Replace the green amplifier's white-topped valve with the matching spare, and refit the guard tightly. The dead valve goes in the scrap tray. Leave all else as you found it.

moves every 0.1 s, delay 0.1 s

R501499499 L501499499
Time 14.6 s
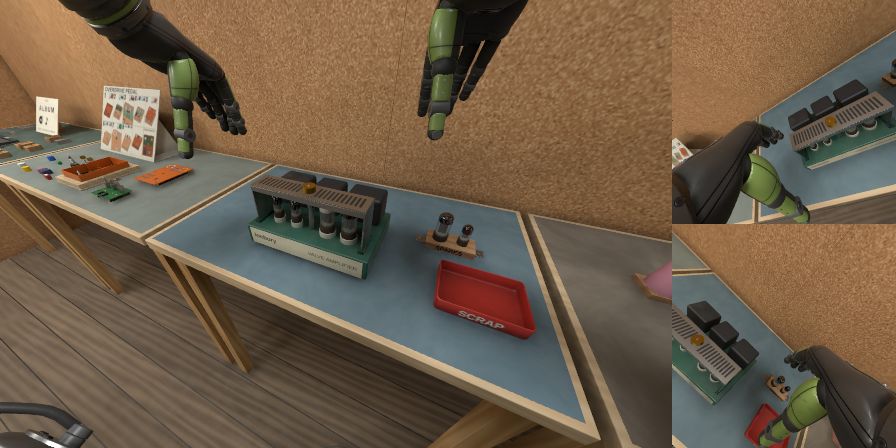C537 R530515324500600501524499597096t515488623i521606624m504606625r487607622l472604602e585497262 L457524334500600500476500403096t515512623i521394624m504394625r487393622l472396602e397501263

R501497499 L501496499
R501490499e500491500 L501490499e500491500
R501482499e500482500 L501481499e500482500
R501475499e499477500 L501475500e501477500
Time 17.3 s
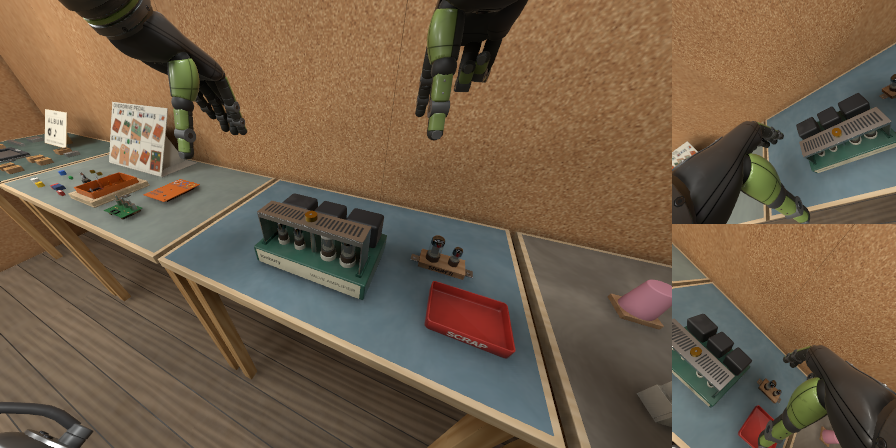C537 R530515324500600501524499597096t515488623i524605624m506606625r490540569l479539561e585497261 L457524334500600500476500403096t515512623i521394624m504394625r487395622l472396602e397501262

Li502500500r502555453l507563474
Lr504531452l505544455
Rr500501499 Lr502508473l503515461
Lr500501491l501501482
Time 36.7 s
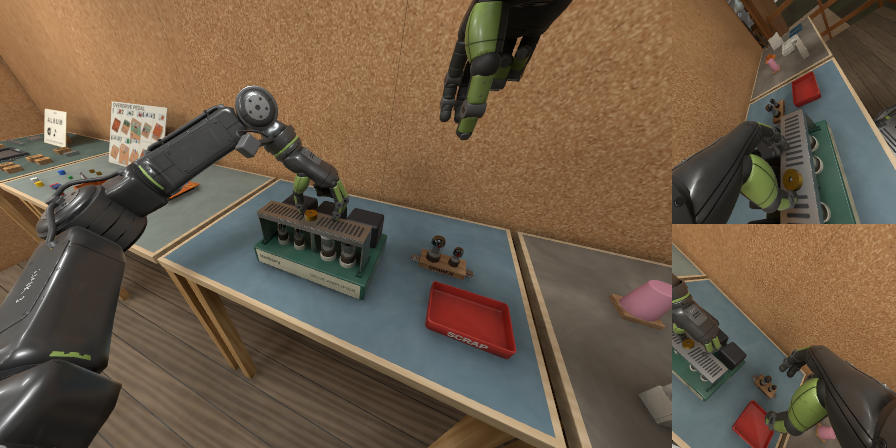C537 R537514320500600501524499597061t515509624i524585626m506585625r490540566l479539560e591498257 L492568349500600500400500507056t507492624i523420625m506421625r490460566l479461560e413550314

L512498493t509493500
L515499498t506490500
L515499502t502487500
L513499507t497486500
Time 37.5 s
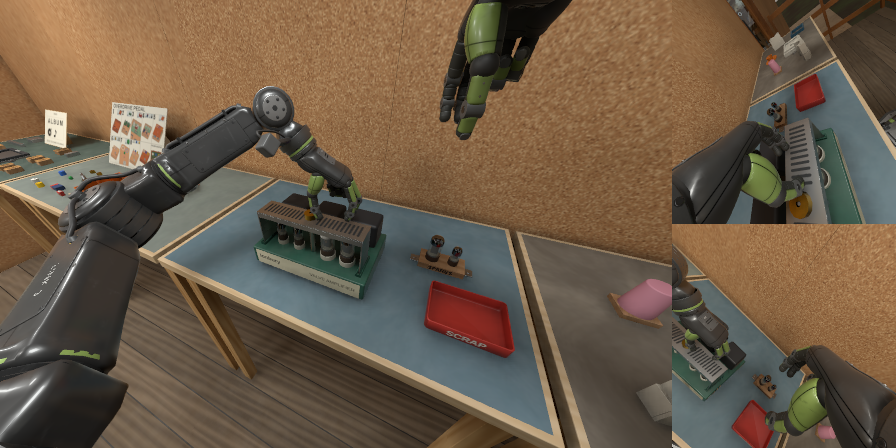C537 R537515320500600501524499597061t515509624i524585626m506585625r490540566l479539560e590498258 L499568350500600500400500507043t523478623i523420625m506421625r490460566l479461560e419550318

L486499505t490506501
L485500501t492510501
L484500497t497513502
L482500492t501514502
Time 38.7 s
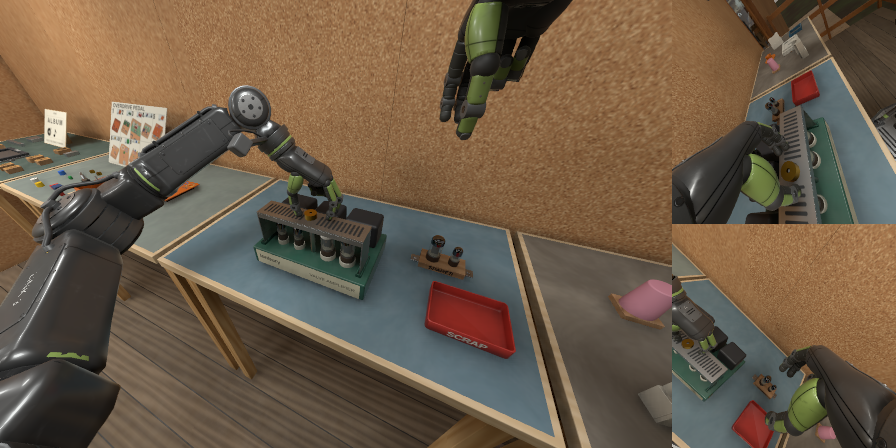C537 R537515320500600501524499597061t515509624i524585626m506585625r490540566l479539560e591498258 L489568350500600500400500507051t515486624i523420625m506421625r490460566l479461560e412551314

L515498489
L515499492t501495500
L516498497t502491500
L516498501t501487500
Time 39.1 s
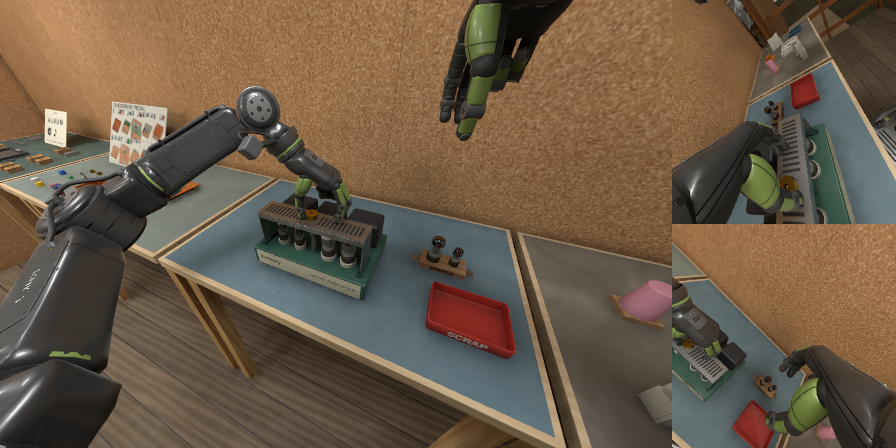C537 R537515320500600501524499597061t515509624i524585626m506585625r490540566l479539560e591498258 L494568347499600500400499507060t515495624i523420625m506421625r490460566l479461560e414550315

L514499506t497484499
L510499510t492483499
L504500513t490487499
L497500513t489494499
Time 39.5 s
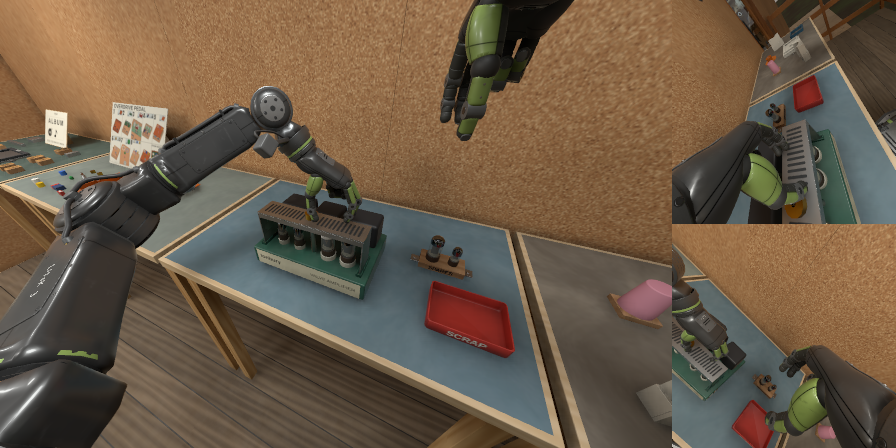C537 R537515320500600501524499597061t515509624i524585626m506585625r490540566l479539560e591498259 L499568349500600500400500507047t523483624i523420625m506421625r490460566l479461560e418549318

L491500510t494500500
L488498507t499506501
L485498504t502508501
L482498500
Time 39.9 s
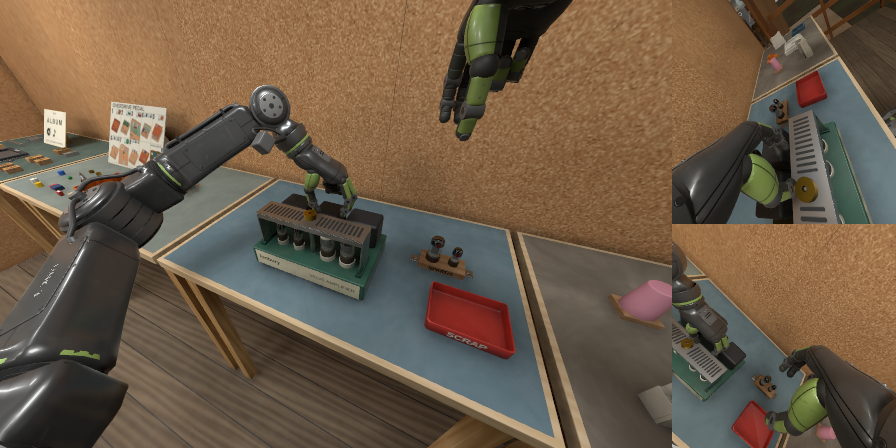C537 R537515320500600500524500597061t515509624i524585626m506585625r490540566l479539560e591498258 L496568353500600500400500507043t511478624i523420625m506421625r490460566l479461560e418550317

L481499492t504505500
L482500485
L489500488t501501500
hold
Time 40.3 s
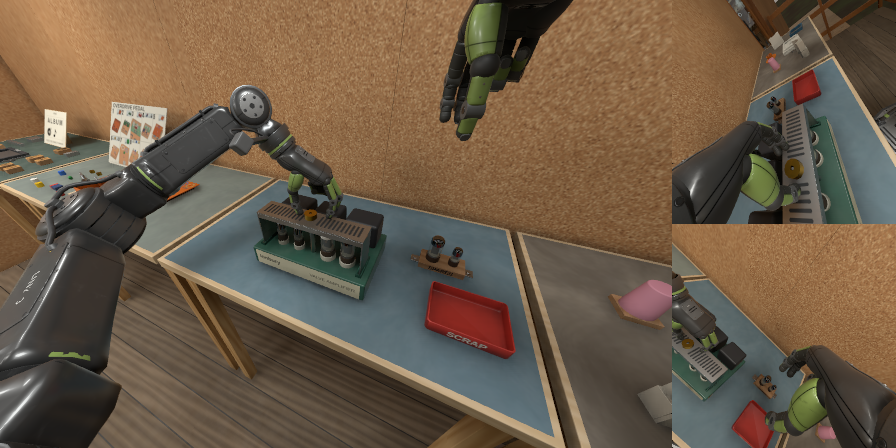C537 R537515320500600501524499597061t515509624i524585626m506585625r490540566l479539560e591498258 L488568351500600500400500507050t515486624i523420625m506421625r490460566l479461560e412551314

L501499498
hold
Lt500495500i501505500m500505500
hold
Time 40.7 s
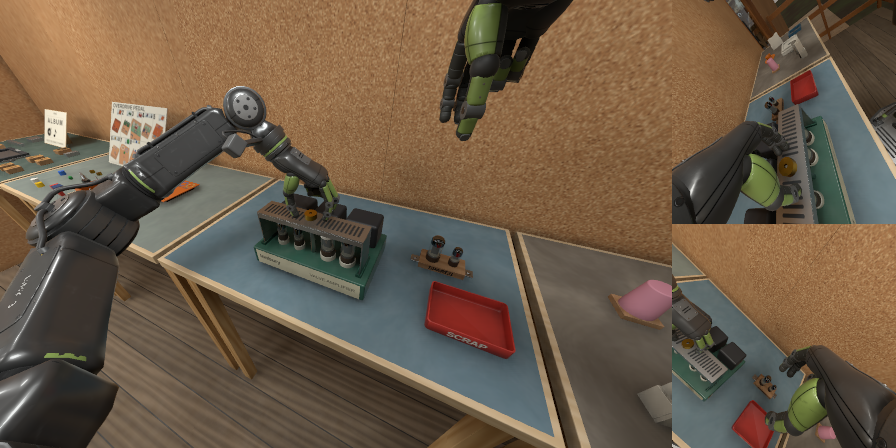C537 R537515320500600501524499597061t515509624i524585626m506585625r490540566l479539560e591498258 L487568350500600500400500507050t515486624i523420625m506421625r490460566l479461560e411551313

Lt500495500i500505500m500505500
Lt499496500i500505500m500505500
Lt499496500i500505500m500505500
Lt500496500i500505500m500505500
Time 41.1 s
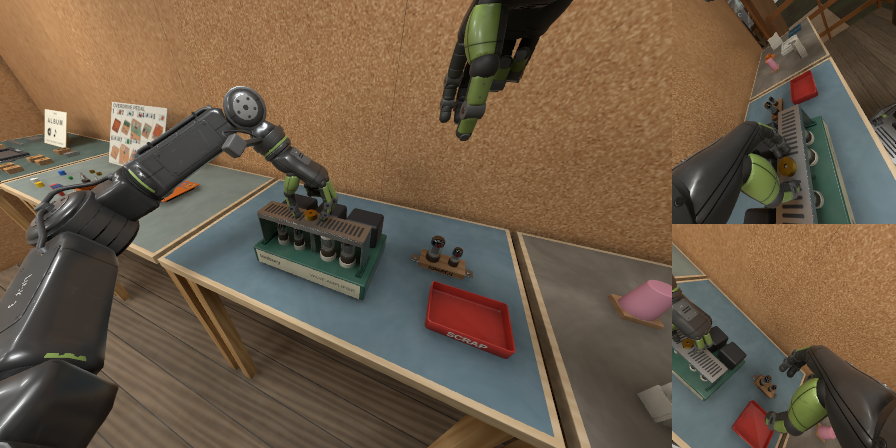C537 R537515320500600501524499597061t515509624i524585626m506585625r490540566l479539560e591498258 L487568350500600500400500507039t515481624i524426625m506427625r490460566l479461560e411551313

Lt500496500i500505500m500505500
Lt500496500i500505500m500505500
Lt500496500i500505500m500505500
Lt500496500i500505500m500505500
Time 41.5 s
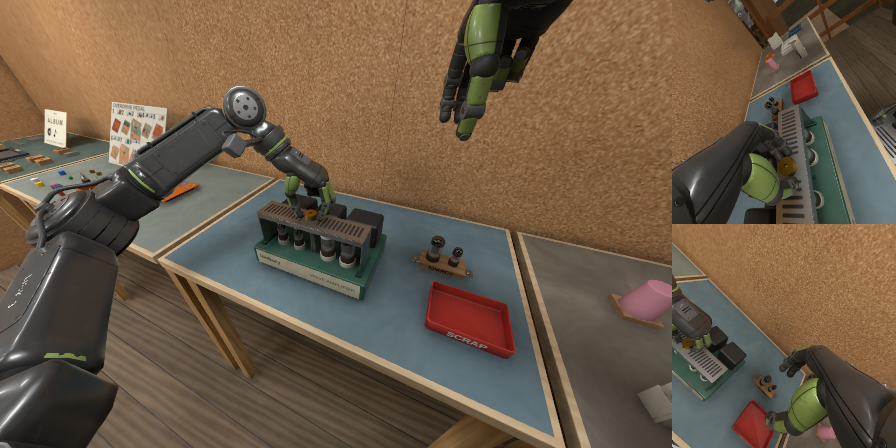C537 R537515320500600501524499597061t515509624i524585626m506585625r490540566l479539560e591498258 L487568350500600500400500507029t515477624i524432625m506433625r490460566l479461560e411551313

Lt500496500i500505500m500501500
Lt500501500i500505500m500499500
L500499499t500496499i499502499m500503499r500500499
Lt501489497i499504498m500507497r500500497l500500498
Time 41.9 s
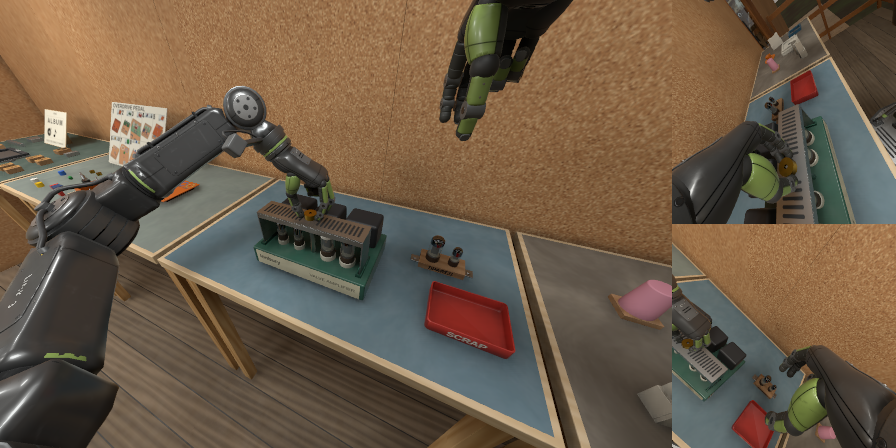C537 R537515320500600501524499597061t515509624i524585626m506585625r490540566l479539560e591498258 L487568350500600500400500507023t515474625i524437626m506435626r490460566l479461560e411551313

L500499499500497500500m500506498l501500497e497497498
L500499499500481500500t501489497i499505498r500500497e489495493
L500498499501465500500t501488497m499506498r500500497l501500497
L500498498501457500500r500500497
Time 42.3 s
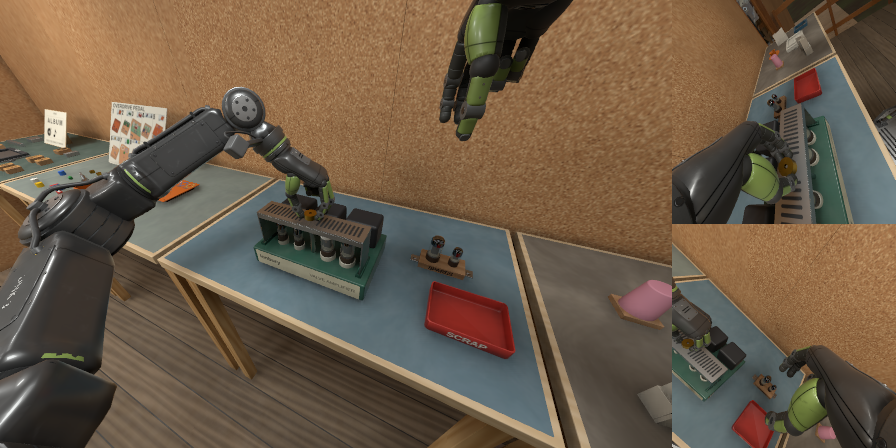C537 R537515320500600501524499597061t515509624i524585626m506585625r490540566l479539560e591498258 L487569350500600500400500502021t515473624i524437625m507436625r490460564l479461558e408550312

L500498498500456499500t501488497i499507499r500500497l500500498
L500498499500456499500t501486496i499508498m500508497r500500497l500500498
L501499499500455500500t501485496i499509498m500509497l500500498e501483498
L501499499501455500500r500499497l500499498
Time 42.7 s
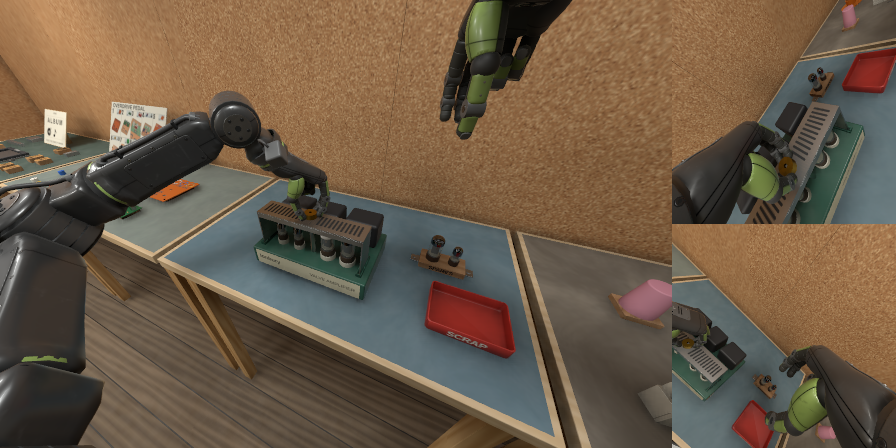C537 R537514320500600501524499597061t515509624i524585626m506585625r490540566l479539560e591498258 L487568350500600500423500437020t515471624i524437626m506436625r490461560l479461554e403547308

L501498499501456500500i498509497l500499498
L501498499500455500500
L501498499500458500500
L500497498500474500500r499499499l500499499
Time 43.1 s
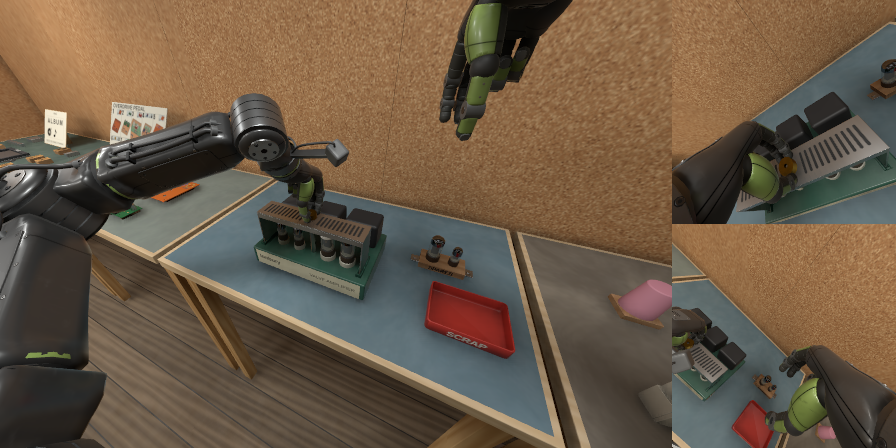C537 R537515320500600501524499597061t515509624i524585626m506585625r490540566l479539560e591498258 L487569350500600500470500404020t515472624i524437625m506436625r490460557l479460552e409540311

L500495498500491500500
L500496498
L500497498500500500500r500498499l500499499
Lt500486496i499507498m500507497
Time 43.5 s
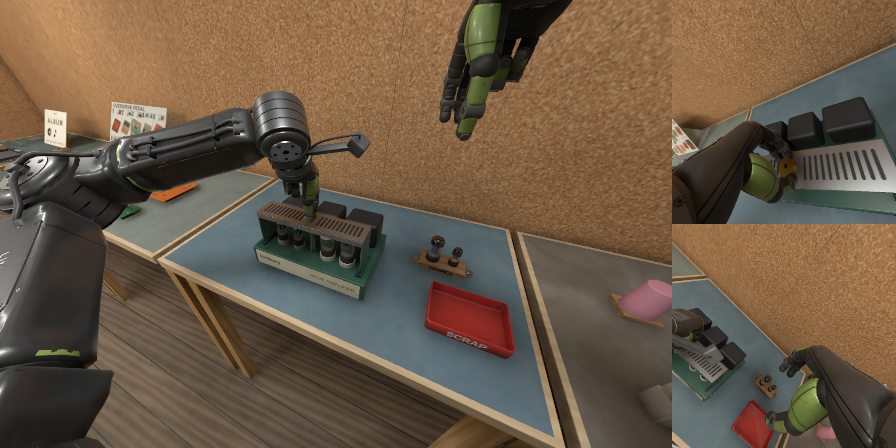C537 R537515320500600500524500597061t515509624i524585626m506585625r490540566l479539560e591498258 L487568350500600500502500400020t515472624i524437625m506437625r490459557l478459551e414537313

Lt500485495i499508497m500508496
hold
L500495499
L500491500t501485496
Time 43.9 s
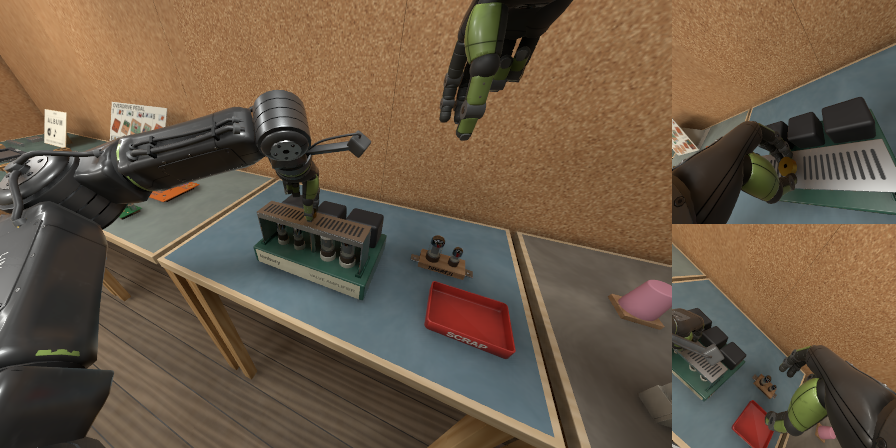C537 R537515320500600501524499597061t515509624i524585626m506585625r490540566l479539560e591498258 L487567350500600500502500400020t515471624i524437625m506436625r490457556l478458550e414537313

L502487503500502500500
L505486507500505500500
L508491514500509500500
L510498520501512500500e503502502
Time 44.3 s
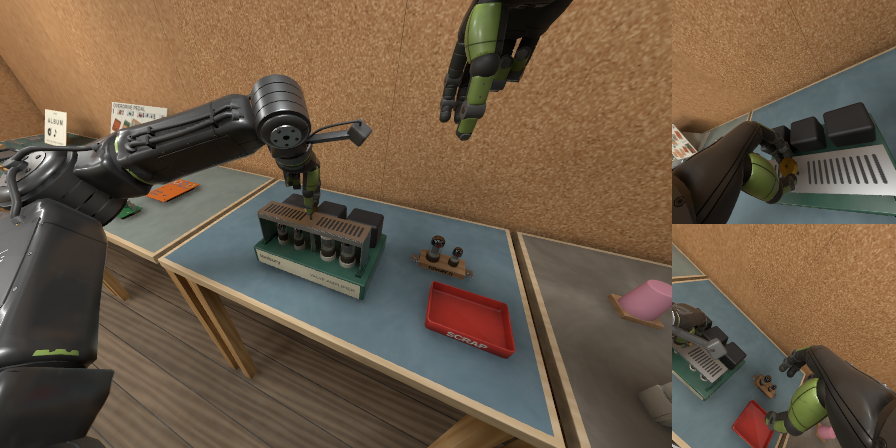C537 R537515320500600501524499597061t515509624i524585626m506585625r490540566l479539560e591498258 L488563352500600500499500400020t515472624i524437625m506437625r490457556l478458550e415536313

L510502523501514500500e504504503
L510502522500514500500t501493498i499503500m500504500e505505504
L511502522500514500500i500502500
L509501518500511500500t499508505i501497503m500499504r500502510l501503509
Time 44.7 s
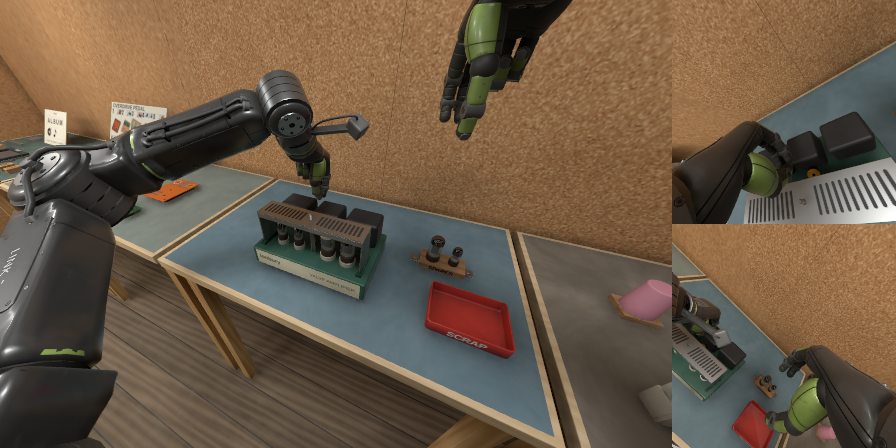C537 R537515320500600501524499597061t515509624i524585626m506585625r490540566l479539560e591498258 L491563360500600500482500402000t516457620i523445622m506444622r490457556l478458550e417537314

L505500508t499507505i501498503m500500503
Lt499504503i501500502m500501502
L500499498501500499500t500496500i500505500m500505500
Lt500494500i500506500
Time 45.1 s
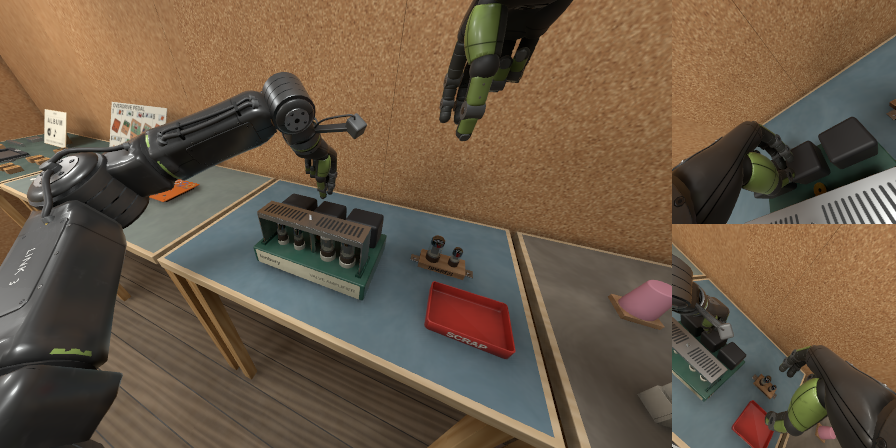C537 R537515320500600501524499597061t515509624i524585626m506585625r490540566l479539560e591498258 L494564366500600499469499405005t515463625i524443626m506445626r490459565l479461559e419538315

Li500505500
L501499499500501500500t500509500i500491500m500489500
L501498498500503499500t500522500i501479500m500476501
L501497497501506497500t500533500i500471500m500472500
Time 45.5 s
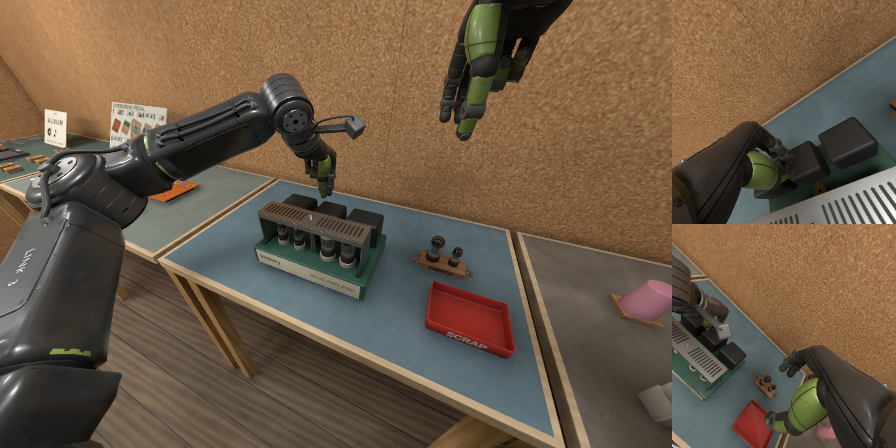C537 R537515320500600501524499597061t515509624i524585626m506585625r490540566l479539560e591498258 L494564366500600500469500405000t515460625i524447626m506447625r490459566l479461559e419539315

L501497497501510496500t500538500i500465500m500464500
L502497496501512495500t500532499i499468499m500466499
L502496496502514494500t500522497
L503496496502515494500i500488498
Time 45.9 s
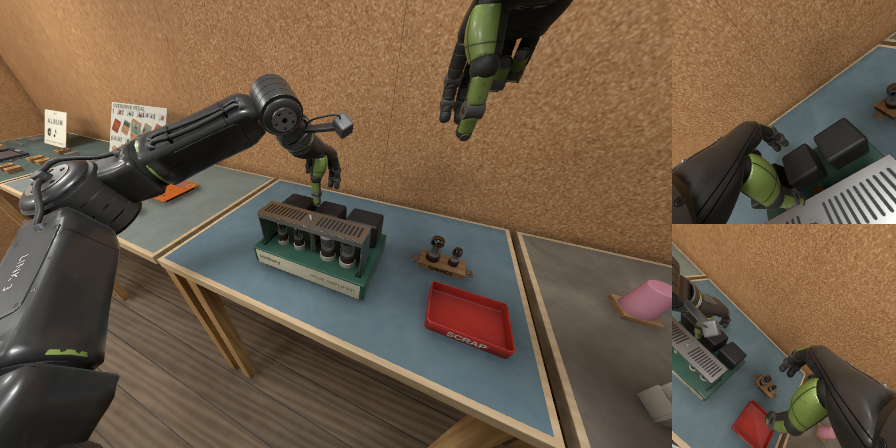C537 R537515320500600501524499597061t515509624i524585626m506585625r490540566l479539560e591498258 L495563366505600501459503409070t515496626i524412627m506411626r490459566l479461559e415541314

L503496496502516494500t500504499
L503496496502516494500
L502496496501516493500
L502496496501515493500
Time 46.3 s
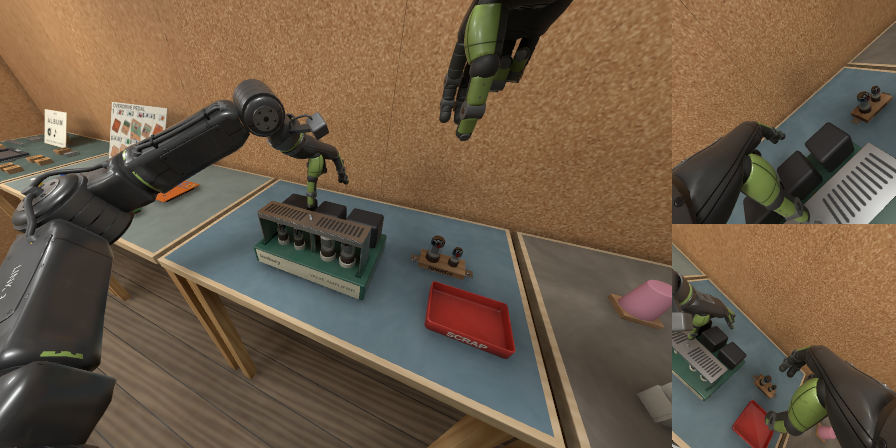C537 R537515320500600501524499597061t515509624i524585626m506585625r490540566l479539560e591498258 L496562364514599502440510421096t515512623i524396625m506394625r490459566l479461559e411546313

L503497497502515494500
L504497496502516494500
L503496496501516494500
L503496496501515494500
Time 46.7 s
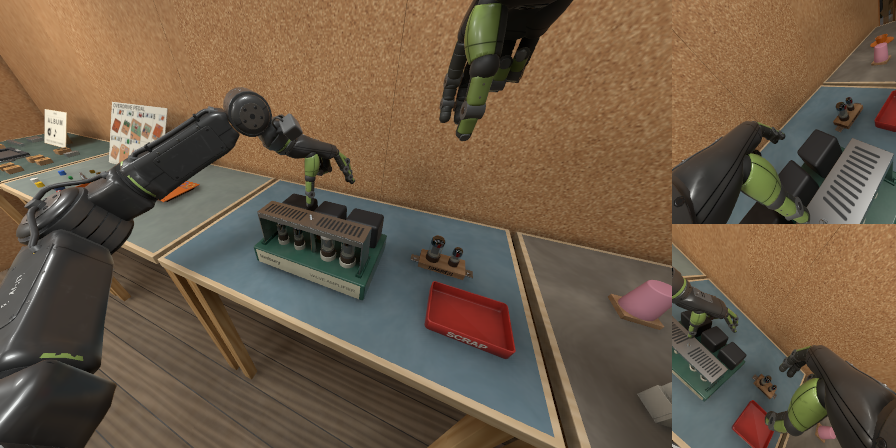C537 R537515320500600501524499597061t515509624i524585626m506585625r490540566l479539560e591498258 L498561363525597499423519440096t515512623i524396625m506394625r490459566l479461559e410550313

L503496496502515494500e501507501
L503497496502516493500
L503497496501516493500
L504497497501516494500
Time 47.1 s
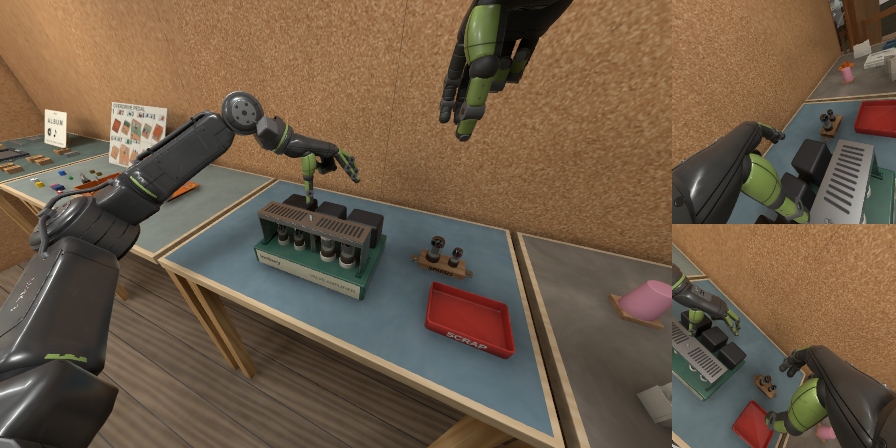C537 R537515320500600501524499597061t515509624i524585626m506585625r490540566l479539560e591498258 L499560362533594495413528459096t515512623i524396625m506394625r490459566l479461559e410554313

L504496497502516494500
L504497496502516494500
L503497496502515494500
L503496496501515494500
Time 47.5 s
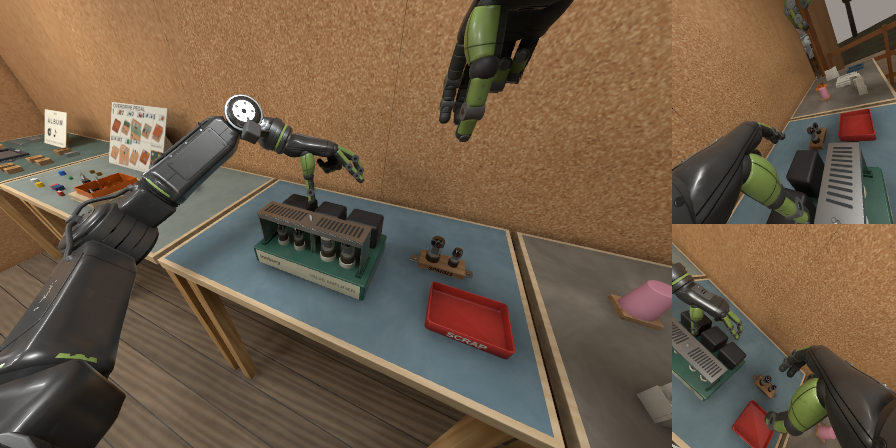C537 R537515320500600501524499597061t515509624i524585626m506585625r490540566l479539560e591498258 L501558360540591488409538482096t515512623i524396625m506394625r490459566l479461559e415558316

L503496496501516494500
L504497497502516494500
L505497497502516494500
L504499496501515495500
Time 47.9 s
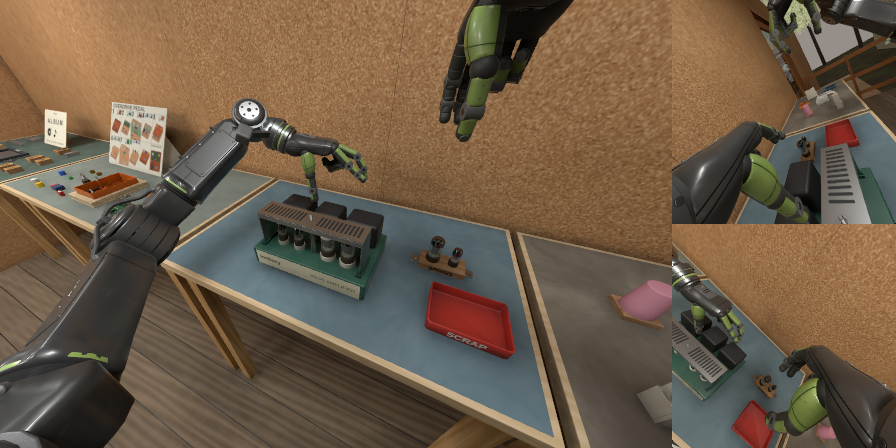C537 R537515320500600501524499597061t515509624i524585626m506585625r490540566l479539560e591498258 L502557359545587480412547504096t515512623i524396625m506394625r490459566l479461559e422561319

L503506496501514495500
L502515496501512495500e511507502
L501522496
L500524497
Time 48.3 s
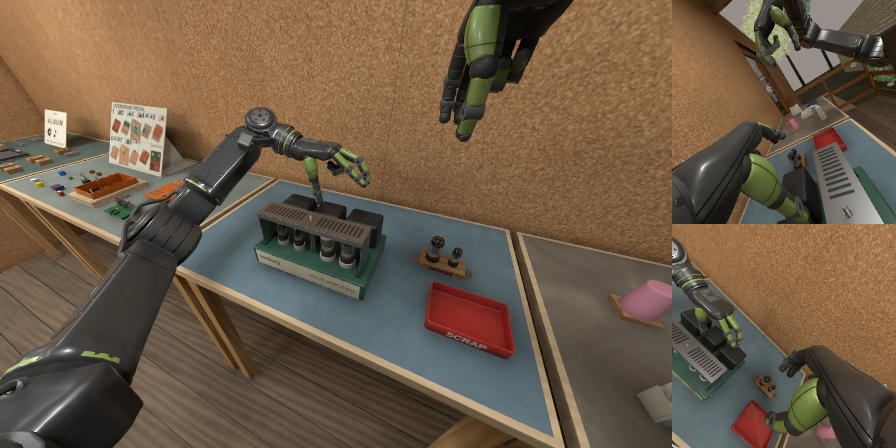C537 R537515320500600501524499597061t515509624i524585626m506585625r490540566l479539560e591498258 L503559358547584473418553521096t515512623i524396625m506394625r490459566l479461559e429562321

L500517498
L500510498
hold
hold
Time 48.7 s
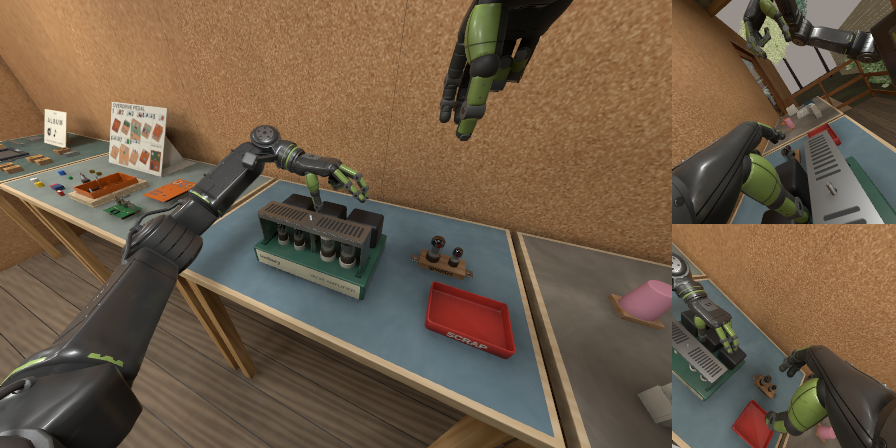C537 R537515320500600501524499597061t515509624i524585626m506585625r490540566l479539560e591498258 L503568357547583472419554524096t515512623i524396625m506394625r490459566l479461559e428567320

hold
hold
L501499499501501500500e497490500
Le494483500
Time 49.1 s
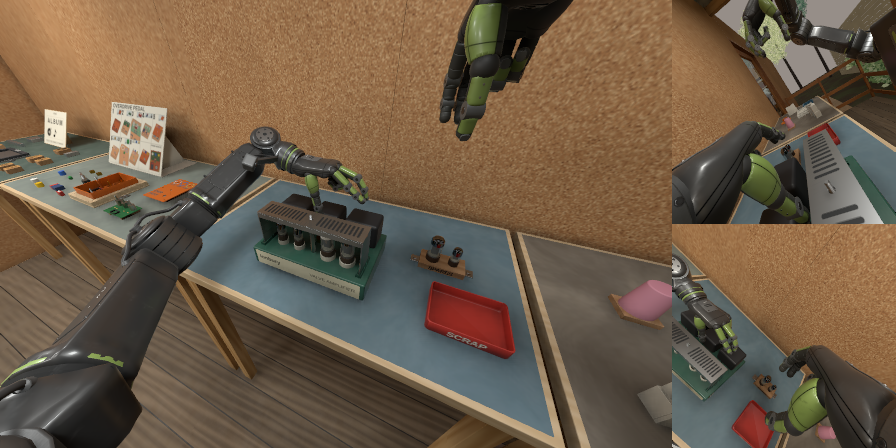C537 R537515320500600501524499597061t515509624i524585626m506585625r490540566l479539560e591498258 L503568357547584472419554524096t515512623i524396625m506394625r490459566l479461559e427567320

Le493483499
Le494483499
Le495484499
Le495484498
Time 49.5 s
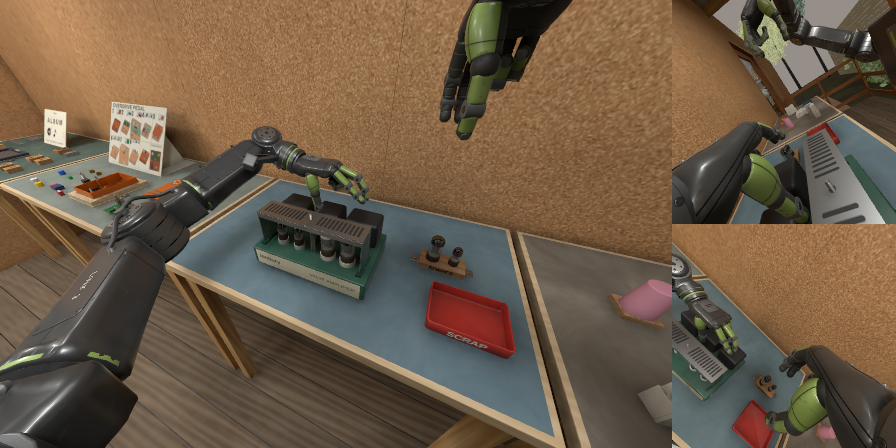C537 R537515320500600501524499597061t515509624i524585626m506585625r490540566l479539560e591498258 L503568357547584472419554525096t515512623i524396625m506394625r490459566l479461559e424560320

Re500501501 Le497484499
Le498482499
hold
L500499498
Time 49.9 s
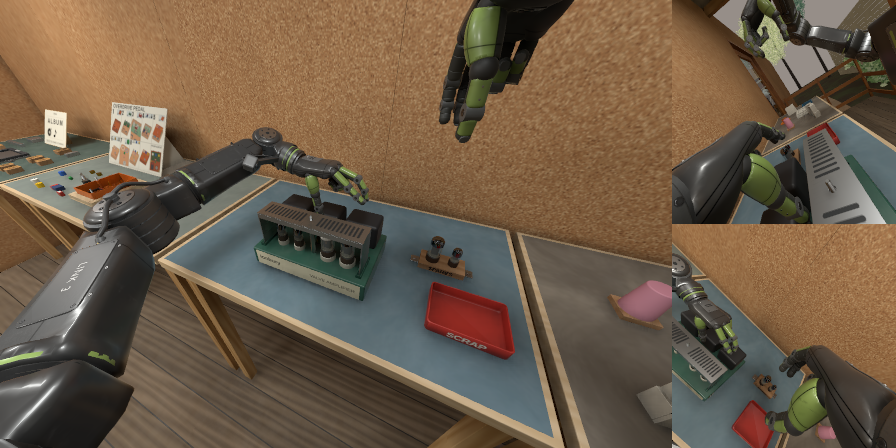C537 R537515320500600501524499597061t515509624i524585626m506585625r490540566l479539560e591499258 L503569357547584472419554525096t515512623i524396625m506394625r490459566l479461559e423554319

hold
L500499499
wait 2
L501500498
L501503498
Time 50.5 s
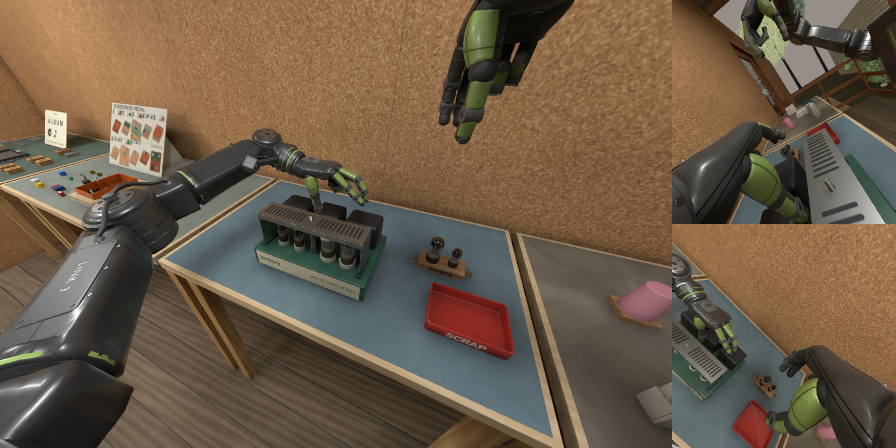C537 R537516320500600501524499597061t515509624i524585626m506585625r490540566l479539560e591498258 L503569357547584472419554525096t515512623i524396625m506394625r490459566l479461559e422553319

L501504498
L501504498
L501505499
L501505499
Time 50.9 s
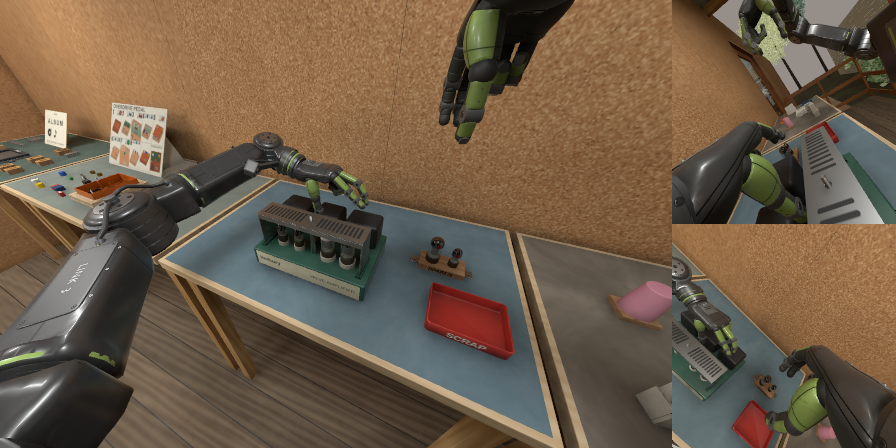C537 R537516320500600501524499597061t515509624i524585626m506585625r490540566l479539560e591498258 L504571357547584472419554525096t515512623i524396625m506394625r490459566l479461559e422554319

L501504498e502507502
L501504498e500508499
L500505498e500507500
L500505499e500506501
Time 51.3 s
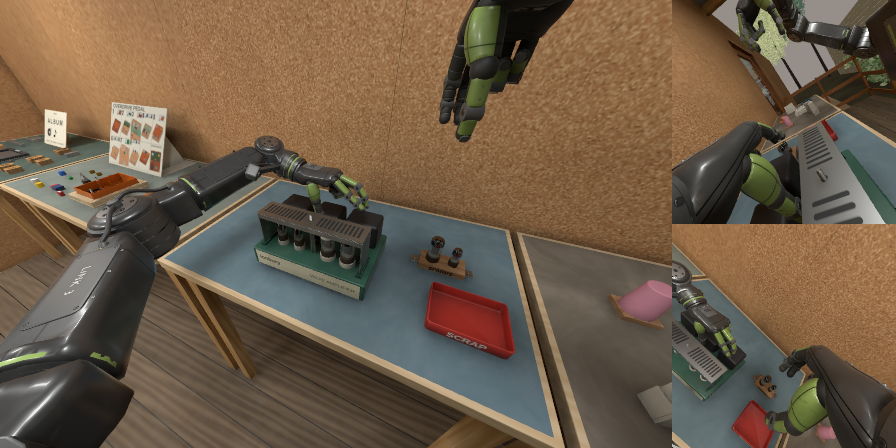C537 R537515320500600500524500597061t515509624i524585626m506585625r490540566l479539560e591498258 L504573357547584472419554525096t515512623i524396625m506394625r490459566l479461559e422556319

L500504499e502506500
L501504499e502505501
L501505499e501505500
L501505498e501507500
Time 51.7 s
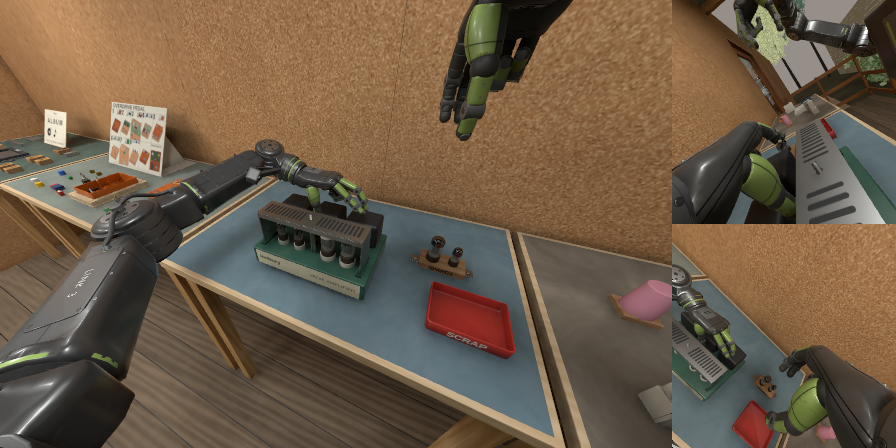C537 R537515320500600501524499597061t515509624i524585626m506585625r490540566l479539560e591498258 L504575357547584472419554525096t515512623i524396625m506394625r490459566l479461559e422558319

L500504498
L500504499
L500505499
L501504499
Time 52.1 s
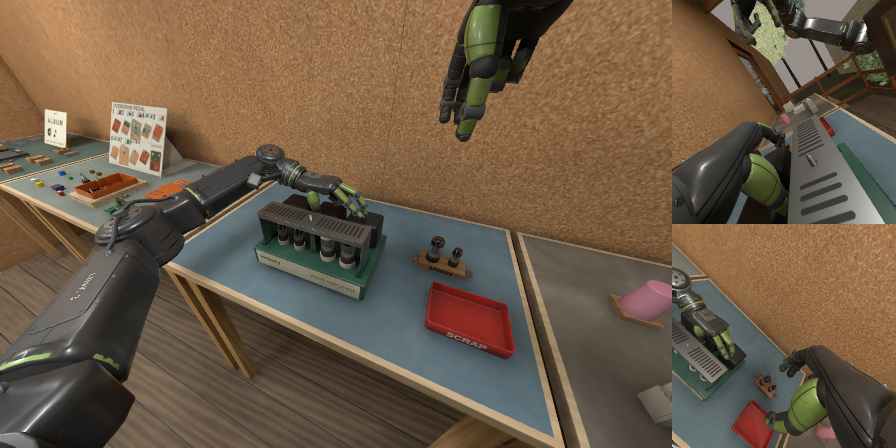C537 R537515320500600501524499597061t515509624i524585626m506585625r490540566l479539560e591498258 L504578357547584472419554525096t515512623i524396625m506394625r490459566l479461559e422561319

L501504499
L501505498e502506501
L500505498e501508500
L500505499e502508500
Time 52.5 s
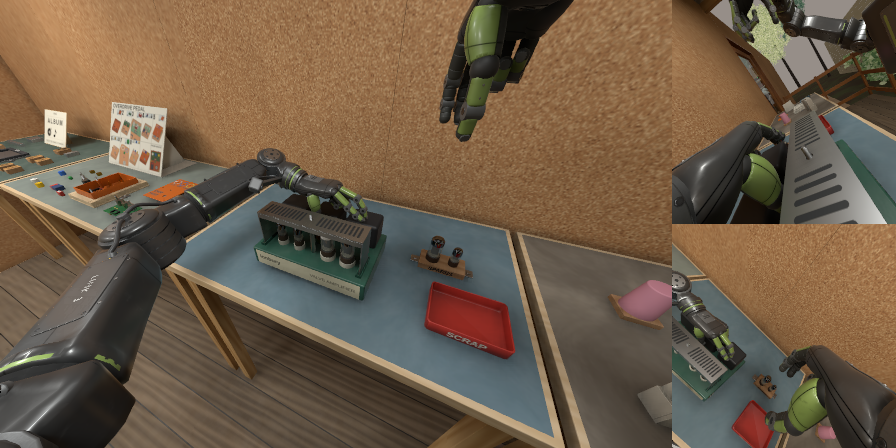C537 R537515320500600501524499597061t515509624i524585626m506585625r490540566l479539560e591498258 L504580357547584472419554525096t515512623i524396625m506394625r490459566l479461559e422562319

L500504499e502507500
L501504499e502506500
L501503499e502506500
L501503499e503508500
